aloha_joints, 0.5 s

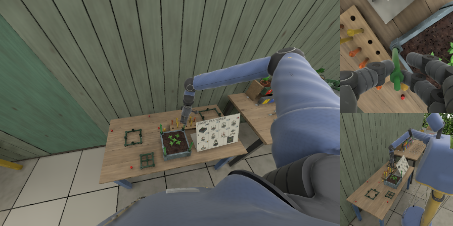R joints 89 46 -117 109 -65 -10 12, 669 -287 253, 0 -1 -100, -76 65 -1, 10, tips 0 -14 177, 15 24 178, -15 12 179. Torso joints 901. Base. Camera 133 -26 1033, 63 -15 -76, -23 -97 0
[1.555, 0.802, -2.038, 1.899, -1.131, -0.173, 0.206, 0.07, 0.000, -0.014, 0.177, 0.015, 0.024, 0.178, -0.015, 0.012, 0.179, 0.901, 0.000, 0.000, 0.000]

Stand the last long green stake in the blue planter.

[1.543, 0.820, -2.028, 1.882, -1.099, -0.143, 0.168, 0.00, 0.000, -0.005, 0.173, 0.015, 0.024, 0.178, -0.015, -0.002, 0.173, 0.901, 0.000, 0.000, 0.000]
